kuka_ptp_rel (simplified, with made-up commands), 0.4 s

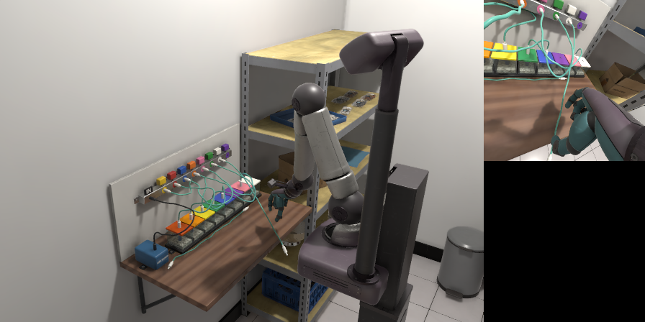R joints 2 26 -29 140 -32 -27 53, 398 -138 963, 14 18 -97, 78 -63 0, 40, tips 16 7 121, 15 82 118, 6 43 75, -10 40 66, -21 39 59. Torso joints 760. Base. Camera -328 1153 1854, 51 -76 -41, -83 -56 0

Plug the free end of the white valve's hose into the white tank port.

PTP_REL {A1 6.33, A2 1.20, A3 3.10, A4 -3.33, A5 -22.88, A6 1.25, A7 -0.66}
GRIP(16.3)
SET_thumb({thumb_x 1.4, thumb_y 13.9, thumb_z -8.3})
SET_index({index_x 1.0, index_y -10.2, index_z -1.9})
